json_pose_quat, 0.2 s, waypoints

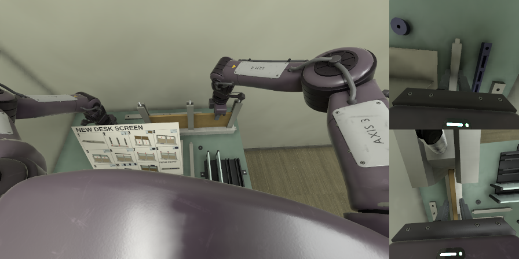R 551 -11 151, 0 0 -100, -97 -24 0, 26. L 404 518 23, -1 0 -100, 97 23 -1, 19. Base. Camera 121 17 772, 47 9 -88, 19 -98 0
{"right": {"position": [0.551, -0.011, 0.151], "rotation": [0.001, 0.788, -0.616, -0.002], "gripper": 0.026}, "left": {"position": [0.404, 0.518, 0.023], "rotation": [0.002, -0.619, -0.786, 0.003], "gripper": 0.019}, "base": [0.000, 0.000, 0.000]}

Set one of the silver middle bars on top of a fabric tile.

{"right": {"position": [0.546, -0.011, 0.184], "rotation": [-0.002, 0.796, -0.605, 0.000]}, "left": {"position": [0.427, 0.505, 0.057], "rotation": [0.001, -0.619, -0.786, 0.003], "gripper": 0.000}}
